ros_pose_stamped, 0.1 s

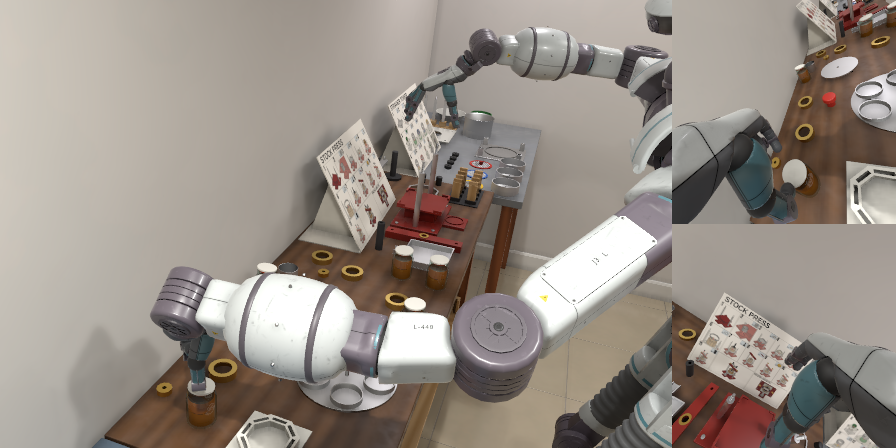R 620 -545 338, 0 0 -100, 100 0 0, 119, tips 21 -14 152, 30 130 154, 6 130 155. L 796 511 115, 0 0 -100, -58 82 0, 36, tips 22 -20 141, 23 -97 142, 9 -54 92. Base. Camera 307 1305 862, 27 -86 -43, -94 -33 7
right_pose: {position: {x: 0.6195, y: -0.5445, z: 0.3379}, orientation: {x: 0.707, y: 0.707, z: -0.001, w: 0.000}}
right_gripper: {position: 0.1190}
right_thumb: {thumb_x: 0.0214, thumb_y: -0.0136, thumb_z: 0.1519}
right_index: {index_x: 0.0299, index_y: 0.1296, index_z: 0.1536}
right_middle: {middle_x: 0.0058, middle_y: 0.1303, middle_z: 0.1545}
left_pose: {position: {x: 0.7957, y: 0.5113, z: 0.1147}, orientation: {x: 0.302, y: -0.953, z: 0.000, w: 0.001}}
left_gripper: {position: 0.0357}
left_thumb: {thumb_x: 0.0216, thumb_y: -0.0196, thumb_z: 0.1407}
left_index: {index_x: 0.0230, index_y: -0.0970, index_z: 0.1423}
left_middle: {middle_x: 0.0085, middle_y: -0.0543, middle_z: 0.0924}
base: {forward: 0.0000, left: 0.0000, turn_left: 0.000}

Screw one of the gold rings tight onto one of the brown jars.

right_pose: {position: {x: 0.6191, y: -0.5446, z: 0.3380}, orientation: {x: 0.707, y: 0.707, z: -0.001, w: 0.000}}
right_thumb: {thumb_x: 0.0212, thumb_y: -0.0135, thumb_z: 0.1519}
right_index: {index_x: 0.0300, index_y: 0.1295, index_z: 0.1536}
right_middle: {middle_x: 0.0057, middle_y: 0.1302, middle_z: 0.1545}
left_pose: {position: {x: 0.7955, y: 0.5112, z: 0.1149}, orientation: {x: 0.302, y: -0.953, z: 0.000, w: 0.001}}
left_gripper: {position: 0.0385}
left_thumb: {thumb_x: 0.0226, thumb_y: -0.0156, thumb_z: 0.1447}
left_index: {index_x: 0.0235, index_y: -0.1020, index_z: 0.1469}
left_middle: {middle_x: 0.0080, middle_y: -0.0548, middle_z: 0.0998}
